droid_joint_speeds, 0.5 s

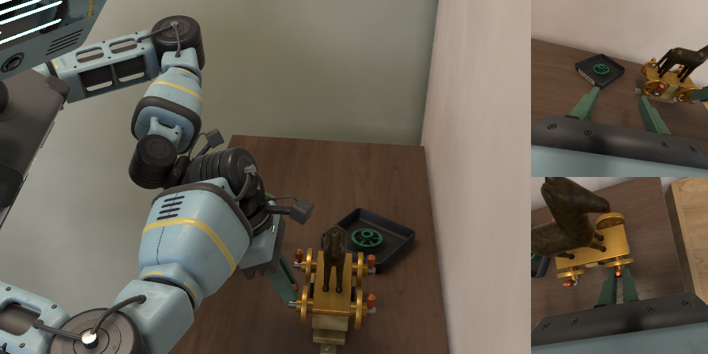R joints 118 35 -76 106 66 -96 -103, 576 -152 97, 42 -5 -91, -15 -99 -2, 11. L joints 133 24 -108 127 -155 85 106, 546 40 103, 90 -13 -42, -15 -99 -1, 69. Torso joints 345. Base. Camera 523 -938 761, 2 86 -51, 100 -3 0

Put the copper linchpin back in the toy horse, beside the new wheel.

[-0.01, 0.00, -0.01, 0.00, -0.01, 0.01, 0.00, 0.94, 0.00, 0.00, 0.00, 0.00, 0.00, 0.00, 0.00, 0.38, 0.000, 0.000, 0.000, 0.000]
